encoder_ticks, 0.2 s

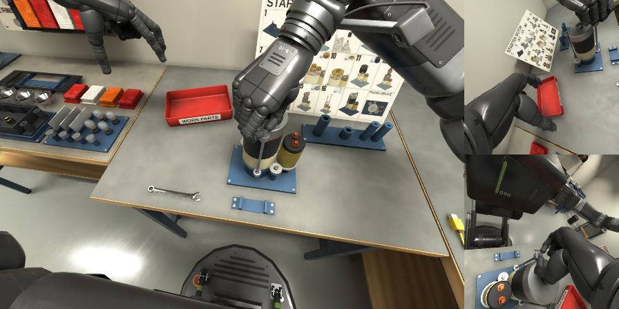R joints 96 20 -63 96 131 -94 -56, 343 9 1018, -9 7 -99, -79 60 12, 2, tips 18 33 106, 19 56 107, 7 43 74, -10 40 66, -21 39 59. L joints 105 66 -63 101 111 -86 -14, 458 278 1064, 0 -1 -100, -57 82 -1, 94, tips 15 8 124, 24 -101 125, 6 -102 125, -10 -41 66, -21 -39 59. Torso joints 196. Base. Camera 140 17 1266, 53 11 -84, 17 -98 -2
3145,2274,1327,3141,3533,979,1412,2,18,33,106,19,56,107,7,43,74,-10,40,66,-21,39,59,3248,2802,1330,3200,3306,1072,1889,94,15,8,124,24,-101,125,6,-102,125,-10,-41,66,-21,-39,59,196,0,0,2048

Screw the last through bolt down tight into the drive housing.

3160,2386,1314,3285,3435,1174,1681,0,19,42,102,21,49,103,7,43,71,-10,40,63,-21,39,57,3249,2803,1331,3202,3307,1072,1890,94,15,8,124,24,-101,125,6,-102,125,-10,-41,66,-21,-40,59,196,0,0,2048
